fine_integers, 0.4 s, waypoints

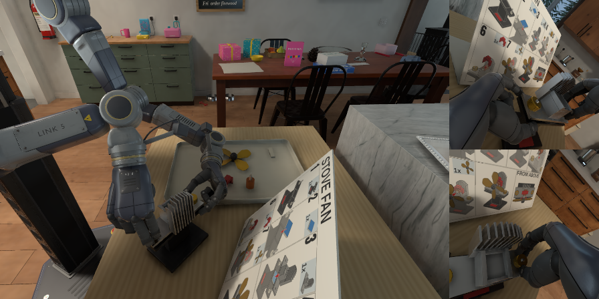R 539 -57 112, 0 0 -100, 65 -76 0, 11, tips 6 34 123, 26 58 124, 11 62 125, -10 41 57, -22 41 52. L 561 60 83, -20 -97 -17, -98 20 0, 28, tips 16 -19 124, 16 -79 125, 7 -45 63, -10 -43 56, -22 -42 51. Base. Camera 801 -249 497, -37 74 -56, 90 45 -1
53910,-5723,11181,-29465,-10837,-48,1115,619,3397,12278,2557,5776,12445,1150,6248,12521,-989,4098,5701,-2175,4116,5210,56109,5991,8348,11731,-14311,9851,2826,1603,-1885,12426,1614,-7908,12535,657,-4514,6251,-1033,-4290,5580,-2182,-4189,5056,0,0,0

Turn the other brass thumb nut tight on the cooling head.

53809,-5722,11216,-30035,-9193,-28,45,2728,7259,10186,2047,4236,11707,498,4055,11327,-986,4277,5561,-2132,4108,5199,56106,6028,8375,11750,-14306,9861,1337,1964,-5278,11329,1941,-4467,11522,659,-4434,6304,-1055,-4321,5563,-2143,-4186,5050,2,-4,0
